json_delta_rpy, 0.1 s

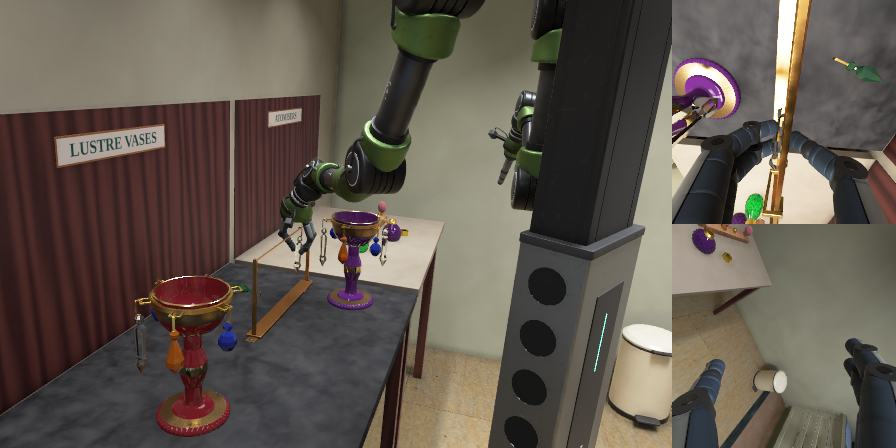R 346 -598 1173, 46 -74 -50, 0 -56 83, 126, tips 0 -75 146, 12 74 147, -12 74 147. L 639 0 920, 10 -18 -98, 87 49 0, 8, tips 0 13 145, 12 -14 146, -12 -12 146. Base. Camera -439 933 1395, 68 -68 -27, -69 -72 6

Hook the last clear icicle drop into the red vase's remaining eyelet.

{"left": {"position": {"x": -7.0, "y": 13.3, "z": 0.0}, "grip": 0.00}}
